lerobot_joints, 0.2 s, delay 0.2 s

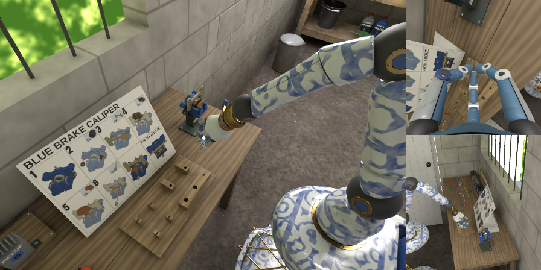R joints 25 19 25 125 -48 12 -129, 547 -30 140, 50 -5 -87, -86 14 -50, 7, tips 0 -11 146, 10 7 147, -10 6 146. Torso joints 519. Base. Camera 299 450 786, 30 -58 -76, -85 -52 5
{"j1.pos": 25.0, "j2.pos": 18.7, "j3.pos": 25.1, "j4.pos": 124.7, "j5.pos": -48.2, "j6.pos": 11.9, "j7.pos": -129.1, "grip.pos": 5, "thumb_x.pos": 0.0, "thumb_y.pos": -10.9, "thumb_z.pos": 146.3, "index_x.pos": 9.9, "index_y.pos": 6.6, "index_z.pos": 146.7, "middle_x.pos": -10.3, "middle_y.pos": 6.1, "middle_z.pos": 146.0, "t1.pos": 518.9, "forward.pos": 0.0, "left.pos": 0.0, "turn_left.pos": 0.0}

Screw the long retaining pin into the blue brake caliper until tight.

{"j1.pos": -10.6, "j2.pos": 18.9, "j3.pos": -20.1, "j4.pos": 130.4, "j5.pos": -49.3, "j6.pos": -11.7, "j7.pos": -130.5, "grip.pos": 0, "thumb_x.pos": 0.0, "thumb_y.pos": 3.8, "thumb_z.pos": 137.7, "index_x.pos": -9.7, "index_y.pos": -5.4, "index_z.pos": 133.1, "middle_x.pos": 7.8, "middle_y.pos": -3.0, "middle_z.pos": 134.9, "t1.pos": 519.7, "forward.pos": 0.1, "left.pos": 0.1, "turn_left.pos": 0.0}
